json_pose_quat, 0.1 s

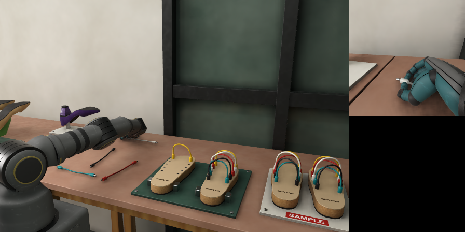R 732 154 0, 3 78 -62, 100 -4 1, 1, tips 15 28 90, 16 47 91, 5 36 61. Base. Camera -371 -593 454, 89 38 -26, 39 -92 -1
{"arm": {"position": [0.732, 0.154, 0.000], "rotation": [0.301, -0.647, -0.626, -0.316], "gripper": 0.001, "thumb": [0.015, 0.028, 0.090], "index": [0.016, 0.047, 0.091], "middle": [0.005, 0.036, 0.061]}, "base": [0.000, 0.000, 0.000]}

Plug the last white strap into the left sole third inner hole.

{"arm": {"position": [0.731, 0.154, -0.003], "rotation": [0.304, -0.646, -0.625, -0.315], "gripper": 0.000, "thumb": [0.018, 0.048, 0.078], "index": [0.020, 0.029, 0.078], "middle": [0.005, 0.036, 0.059]}}
